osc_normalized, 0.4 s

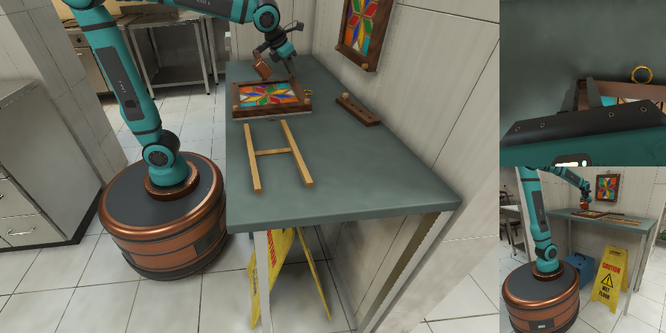R 631 8 914, 45 12 -89, 26 -97 0, 16. Camera 396 -921 1232, 4 78 -63, 99 -10 -6

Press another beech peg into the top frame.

[0.003, -0.002, 0.000, 0.000, 0.000, 0.000, 1.00]
